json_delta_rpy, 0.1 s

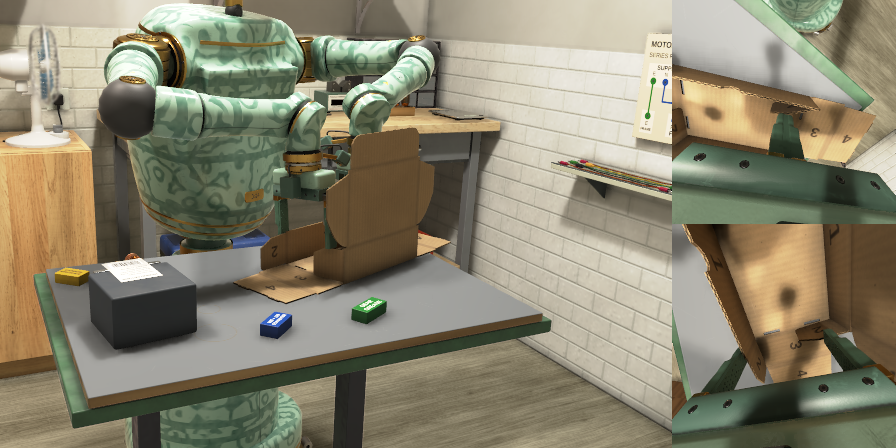R 455 -185 80, 10 0 -100, 99 -7 10, 105. L 444 -3 87, 0 -1 -100, 7 100 -1, 0. Base. Camera 1217 -1135 453, -57 77 -27, 80 60 4

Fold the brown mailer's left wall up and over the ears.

{"right": {"grip": 0.95}, "left": {"position": {"x": 11.2, "y": 18.2, "z": 5.9}, "rotation": {"roll": 0.0, "pitch": -2.1, "yaw": 0.0}}}
